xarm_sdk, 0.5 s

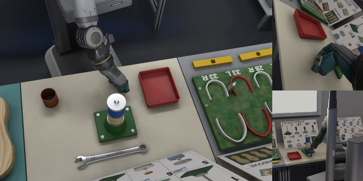R 539 -44 1, 0 0 -100, 92 39 0, 5, tips 14 27 90, 15 50 91, 5 37 53. Camera 941 -248 824, -39 27 -88, 43 90 9
arm.set_servo_cartesian([538.8, -43.5, 1.4, -180.0, 0.0, 113.0])
arm.set_gripper_position(48)
arm.move_thumb(14.2, 26.6, 89.7)
arm.move_index(15.2, 50.2, 91.5)
arm.move_middle(5.1, 37.4, 53.1)

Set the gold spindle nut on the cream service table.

arm.set_servo_cartesian([538.1, -43.9, -3.1, -180.0, 0.0, 113.0])
arm.set_gripper_position(0)
arm.move_thumb(15.7, 32.1, 87.7)
arm.move_index(16.7, 44.1, 87.9)
arm.move_middle(5.1, 37.5, 53.1)
